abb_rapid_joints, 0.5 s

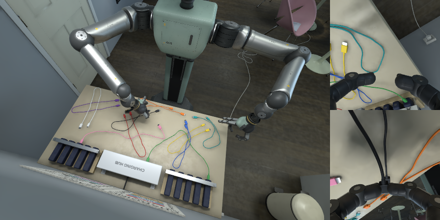R joints 98 34 -123 104 -50 22 -56, 431 -105 62, -30 30 -91, -80 -60 6, 7, tips 0 -14 130, 23 103 128, 0 10 131, -23 98 133. L joints 103 85 -109 111 -70 2 -13, 464 441 137, 20 -16 -97, 63 78 0, 25, tips 0 23 129, 23 -103 129, 0 -20 131, -23 -103 129. Torso joints 769. Base. Camera 855 92 966, -46 -8 -89, -26 96 5
T_ROB_R: MoveAbsJ [97.7,34.0,-123.0,104.2,-49.8,22.2,-55.8], vmax, fine, tool0;
T_ROB_R: g_MoveTo 6.6;
T_ROB_R: Set_thumb [0.0,-13.9,129.8];
T_ROB_R: Set_index [23.0,103.2,128.0];
T_ROB_R: Set_middle [0.0,10.4,131.0];
T_ROB_R: Set_ring [-23.0,98.1,133.2];
T_ROB_L: MoveAbsJ [103.2,84.5,-108.8,110.7,-70.0,2.1,-13.1], vmax, fine, tool0;
T_ROB_L: g_MoveTo 25.1;
T_ROB_L: Set_thumb [0.0,22.6,128.9];
T_ROB_L: Set_index [23.0,-102.6,129.2];
T_ROB_L: Set_middle [0.0,-20.2,130.9];
T_ROB_L: Set_ring [-23.0,-102.6,128.9];
Set_torso [769.1];
Set_base [0.0,0.0,0.0];

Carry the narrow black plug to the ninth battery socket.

T_ROB_R: MoveAbsJ [98.2,39.4,-124.0,100.0,-50.5,24.5,-57.5], vmax, fine, tool0;
T_ROB_R: g_MoveTo 0.0;
T_ROB_R: Set_thumb [0.0,4.4,116.3];
T_ROB_R: Set_index [23.0,103.3,127.9];
T_ROB_R: Set_middle [0.0,-16.9,109.2];
T_ROB_R: Set_ring [-23.0,100.1,131.4];
T_ROB_L: MoveAbsJ [103.3,84.5,-108.7,110.9,-70.1,2.1,-12.9], vmax, fine, tool0;
T_ROB_L: g_MoveTo 25.3;
T_ROB_L: Set_thumb [0.0,22.5,128.9];
T_ROB_L: Set_index [23.0,-102.8,129.1];
T_ROB_L: Set_middle [0.0,-20.3,130.8];
T_ROB_L: Set_ring [-23.0,-103.0,128.5];
Set_base [0.0,0.1,0.0];
